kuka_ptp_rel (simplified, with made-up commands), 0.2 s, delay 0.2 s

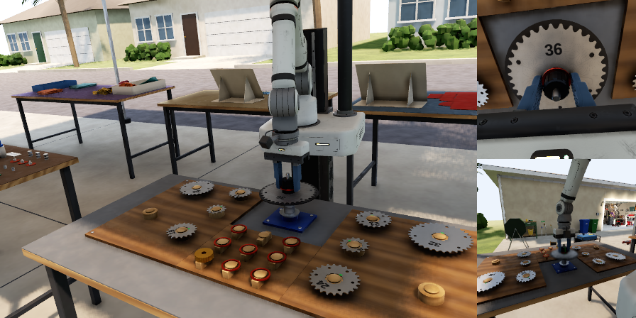R joints -11 33 120 0 27 23, 501 89 100, 0 0 -100, -20 -98 0, 42. Torso joints 578. Base. Camera 1446 383 514, -86 -40 -32, -39 92 -9

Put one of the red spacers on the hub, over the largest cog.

PTP_REL {A1 0.02, A2 0.11, A3 -0.04, A4 -0.02, A5 -0.05, A6 -0.01}
GRIP(31.9)
